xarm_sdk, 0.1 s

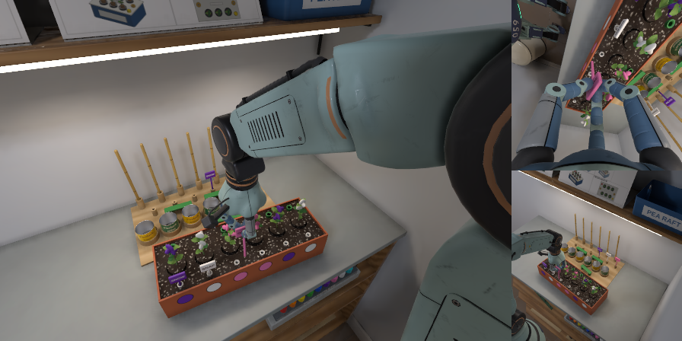R 367 28 1122, 5 0 -100, 99 -10 5, 3, tips 0 -15 146, 6 3 146, -5 3 146. Base. Camera 45 169 1574, 68 -37 -63, -48 -88 0
arm.set_servo_cartesian([366.7, 28.1, 1121.8, 176.9, -0.2, 84.4])
arm.set_gripper_position(15)
arm.move_thumb(0.0, -14.5, 146.4)
arm.move_index(6.2, 3.3, 145.8)
arm.move_middle(-5.4, 3.1, 146.0)
base.move(0.0, 0.0, 0.0)

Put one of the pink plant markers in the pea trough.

arm.set_servo_cartesian([374.4, 28.5, 1110.3, 176.9, -0.2, 84.4])
arm.set_gripper_position(0)
arm.move_thumb(0.0, -5.9, 141.9)
arm.move_index(-3.7, -2.5, 139.7)
arm.move_middle(4.9, -3.0, 139.1)
base.move(0.0, 0.1, 0.0)
